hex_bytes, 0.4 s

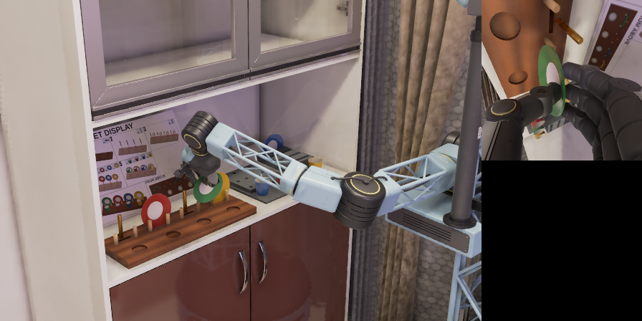R -126 810 1875, -3 77 64, -64 -51 58, 0, tips 0 -11 175, 30 7 177, 0 11 178, -30 8 177. Camera 970, 0 37 93, 100 1 0

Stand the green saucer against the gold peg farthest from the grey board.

C657B660E7B0A7F98FFFF800800800800800800800800800800800800
